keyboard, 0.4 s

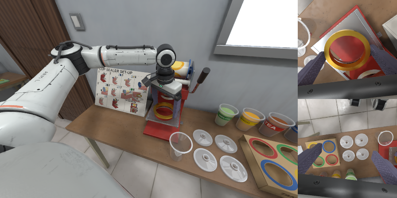R 332 85 91, 0 100 0, -83 0 56, 128. L 79 340 370, 10 99 9, -67 0 74, 115. Base. Head 34 37. Camera 521, 0 60 80, 100 0 0

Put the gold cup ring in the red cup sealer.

L> f7 x9
